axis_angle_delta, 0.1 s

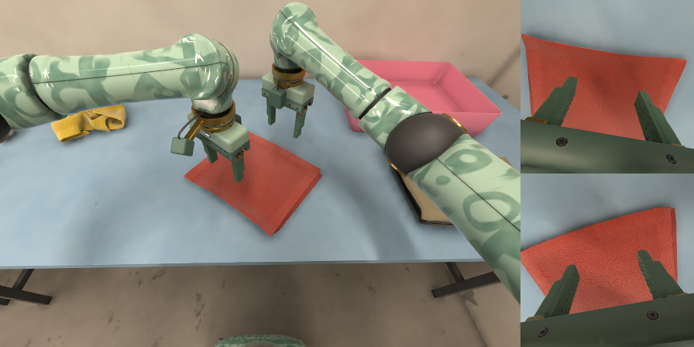R 613 -62 125, -1 -2 -100, -66 -75 2, 71. L 476 74 128, 0 0 -100, 66 76 0, 70. Base. Head 0 52. Camera 176 0 485, 62 0 -79, 0 -100 0

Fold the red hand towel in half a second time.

right position: 0.9 0.0 0.1; rotation: -0.08 -0.47 0.88 1.7
left position: -0.2 -0.4 -0.1; rotation: 0.08 0.01 1.00 1.6
base: 0.0 0.0 0.0
head: 0.0 -0.1
